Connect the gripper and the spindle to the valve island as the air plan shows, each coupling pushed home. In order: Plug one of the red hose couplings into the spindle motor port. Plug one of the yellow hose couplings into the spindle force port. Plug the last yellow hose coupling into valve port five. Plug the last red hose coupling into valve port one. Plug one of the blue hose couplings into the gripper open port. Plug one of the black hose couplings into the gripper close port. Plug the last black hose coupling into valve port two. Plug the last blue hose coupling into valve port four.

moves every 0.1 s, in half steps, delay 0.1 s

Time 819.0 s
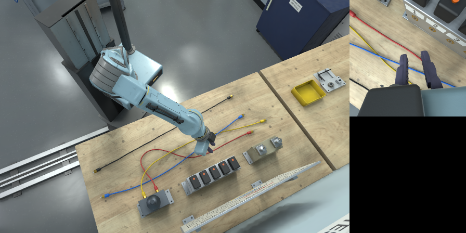C564 R551722324556581483470500404022e455639348

R591504555499476499500
R591502558500476500500
R594502558500476500500
R593504556500478500500e564552496
R591504558500478500500
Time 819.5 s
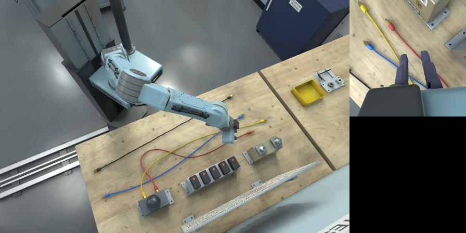C564 R574722338558581495491500400022e468648347

R594502558500476500500
R594502558499476499500
R591506558499476499500
R587512556500476500500
R581522550500476500500
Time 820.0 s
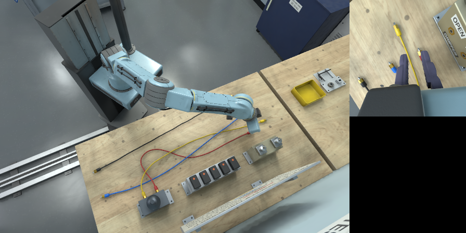C564 R600723354558581508514500401022e488663350

R562534538500476497500
R544542530500478497500
R523536517500482500500
R510526507500486500500
R503514500
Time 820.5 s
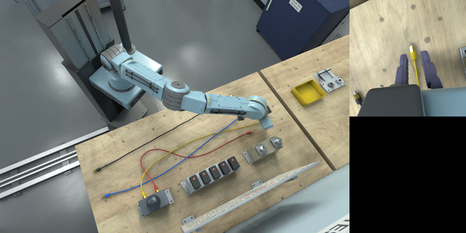C564 R613732362555581520534500406022e504680357

R500504500500498500500
hold
hold
R503516500
R504530504500502500500
